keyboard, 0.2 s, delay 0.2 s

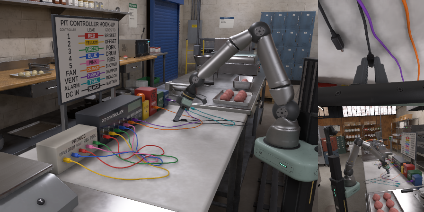R 98 445 1407, -42 91 0, -1 0 -100, 12. Camera 478, 0 26 97, 100 -1 0

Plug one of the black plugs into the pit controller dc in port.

> a45 r9 s3 e7 x12
